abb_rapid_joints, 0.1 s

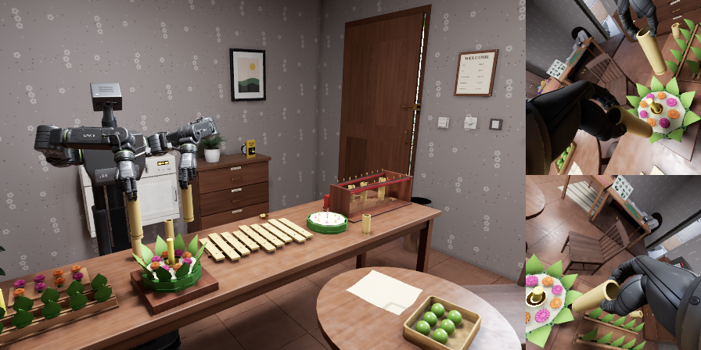R joints 112 11 -106 65 80 -73 68, 666 -41 1146, 0 0 -100, 98 -20 1, 30, tips 12 18 104, 20 61 105, 5 61 105, -8 36 47, -18 35 43. L joints 115 39 -108 83 99 -55 17, 627 153 1143, 0 0 -100, -88 47 0, 30, tips 13 -19 104, 21 -60 105, 6 -62 105, -9 -36 47, -18 -35 43. Torso joints 750. Base. Camera 1788 -241 1488, -82 52 -25, 54 84 -1
T_ROB_R: MoveAbsJ [111.8,11.3,-105.8,65.1,79.7,-72.9,67.6], vmax, fine, tool0;
T_ROB_R: g_MoveTo 30.5;
T_ROB_R: Set_thumb [12.3,17.8,104.3];
T_ROB_R: Set_index [19.6,60.7,105.0];
T_ROB_R: Set_middle [4.5,61.0,105.1];
T_ROB_R: Set_ring [-8.2,35.6,47.2];
T_ROB_R: Set_little [-18.3,35.1,43.1];
T_ROB_L: MoveAbsJ [114.7,38.9,-107.7,83.3,98.7,-54.6,16.7], vmax, fine, tool0;
T_ROB_L: g_MoveTo 29.6;
T_ROB_L: Set_thumb [12.9,-18.7,104.2];
T_ROB_L: Set_index [20.6,-60.0,105.2];
T_ROB_L: Set_middle [5.5,-61.8,105.0];
T_ROB_L: Set_ring [-8.6,-36.3,47.2];
T_ROB_L: Set_little [-18.3,-34.9,42.5];
Set_torso [750.2];
Set_base [0.0,0.0,0.0];

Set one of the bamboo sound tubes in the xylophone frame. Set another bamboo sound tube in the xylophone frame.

T_ROB_R: MoveAbsJ [114.3,5.2,-108.5,62.6,83.5,-74.0,71.6], vmax, fine, tool0;
T_ROB_R: g_MoveTo 15.1;
T_ROB_R: Set_thumb [13.3,36.8,99.3];
T_ROB_R: Set_index [18.5,52.7,103.9];
T_ROB_R: Set_middle [4.5,51.2,102.0];
T_ROB_R: Set_ring [-8.4,35.0,47.7];
T_ROB_R: Set_little [-18.0,35.2,43.2];
T_ROB_L: MoveAbsJ [114.5,38.9,-107.6,83.3,98.9,-54.6,16.5], vmax, fine, tool0;
T_ROB_L: g_MoveTo 14.6;
T_ROB_L: Set_thumb [14.0,-35.9,99.3];
T_ROB_L: Set_index [19.3,-52.1,103.3];
T_ROB_L: Set_middle [5.4,-52.9,102.0];
T_ROB_L: Set_ring [-9.0,-35.7,46.9];
T_ROB_L: Set_little [-17.9,-35.0,42.4];
Set_base [0.0,0.3,0.0];
